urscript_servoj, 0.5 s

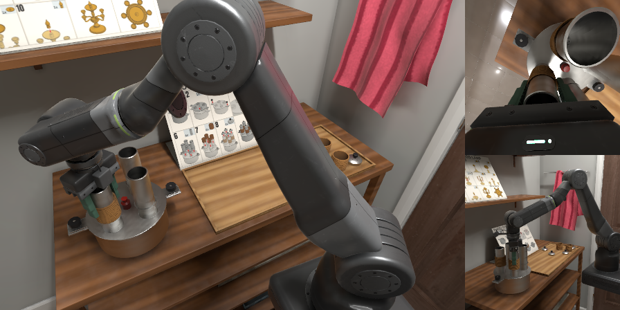R joints -58 43 70 0 66 14, 413 451 188, 0 0 -100, 69 -72 0, 57. Torso joints 494. Base. Camera -124 322 703, 73 -27 -63, -35 -94 -1
servoj([-1.0190, 0.7552, 1.2271, 0.0017, 1.1594, 0.2500])
rq_move(122)
set_torso([0.494])
set_base([0.000, 0.000, 0.0000])

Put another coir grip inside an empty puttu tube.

servoj([-1.0193, 0.7417, 1.2169, 0.0014, 1.1832, 0.2506])
rq_move(97)
